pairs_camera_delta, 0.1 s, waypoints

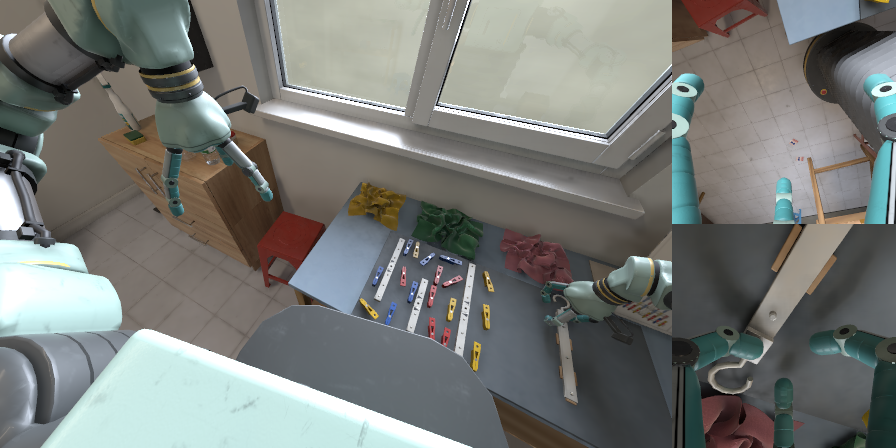R 624 255 645, -8 61 79, -90 -38 20, 46, tips 0 -28 132, 28 16 135, -28 16 135. L -198 -69 399, 0 65 76, 96 21 -18, 142, tips 0 82 147, 71 -41 147, -71 -41 147. Base. Camera 678, 0 -65 -76

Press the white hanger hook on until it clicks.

R: position x=+19 y=-15 z=-36 rotation rx=+2.4 ry=+3.9 rz=+5.7 grip=+64 thumb thumb_x=+0 thumb_y=-47 thumb_z=+12 index index_x=+22 index_y=+13 index_z=+12 middle middle_x=-22 middle_y=+13 middle_z=+12 | L: position x=+1 y=-1 z=+1 rotation rx=+0.1 ry=-0.1 rz=+0.0 | base forward=+0 left=+0 turn_left=+0.0
